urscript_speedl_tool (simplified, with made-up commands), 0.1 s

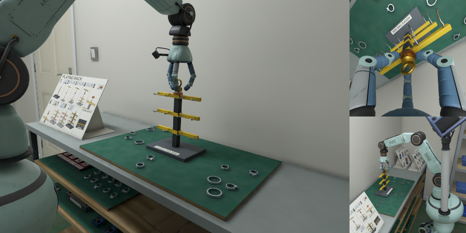R 19 90 879, 0 100 0, 30 0 95, 40, tips 0 -28 146, 24 13 147, -24 14 146. Base. Camera 356, 1 23 97, 100 -4 0

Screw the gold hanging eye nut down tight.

speedl(in_tool([0.000, 0.002, -0.007, -0.01, 0.01, -2.26]), a=5)
rq_move(183)
set_thumb([0.000, 0.000, 0.000])
set_index([0.000, 0.000, 0.000])
set_middle([0.000, 0.000, 0.000])
set_base([0.000, 0.000, 0.00])
